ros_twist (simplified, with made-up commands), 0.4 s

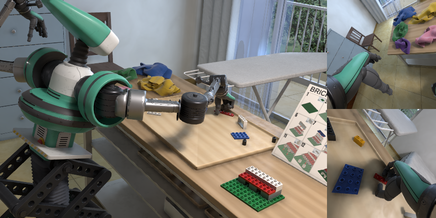R 729 -236 1, 0 1 -100, 98 22 0, 14, tips 17 26 106, 18 68 107, 7 44 74, -10 40 66, -21 39 59. L 196 471 289, -2 0 -100, -90 -43 2, 96, tips 15 12 123, 21 -106 124, 4 -106 125, -13 -107 122, -28 -104 102. Base. Camera -658 -1230 719, 66 65 -39, 72 -70 5

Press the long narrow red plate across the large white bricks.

right_twist: {linear: {x: 0.000, y: 0.000, z: 0.000}, angular: {x: 0.00, y: 0.00, z: 0.00}}
right_gripper: {position: 0.007}
right_thumb: {thumb_x: 0.000, thumb_y: 0.008, thumb_z: 0.000}
right_index: {index_x: 0.000, index_y: -0.013, index_z: 0.002}
right_middle: {middle_x: 0.000, middle_y: 0.000, middle_z: 0.000}
right_ring: {ring_x: 0.000, ring_y: 0.000, ring_z: 0.000}
right_little: {little_x: 0.000, little_y: 0.000, little_z: 0.000}
left_twist: {linear: {x: 0.000, y: 0.000, z: 0.000}, angular: {x: 0.00, y: 0.00, z: 0.00}}
left_gripper: {position: 0.096}
left_thumb: {thumb_x: 0.000, thumb_y: 0.000, thumb_z: 0.000}
left_index: {index_x: 0.000, index_y: 0.000, index_z: 0.000}
left_middle: {middle_x: 0.000, middle_y: 0.000, middle_z: 0.000}
left_ring: {ring_x: 0.000, ring_y: 0.000, ring_z: 0.000}
left_little: {little_x: 0.000, little_y: 0.000, little_z: 0.000}
cmd_vel: {linear: {x: 0.000, y: 0.000}, angular: {z: 0.000}}
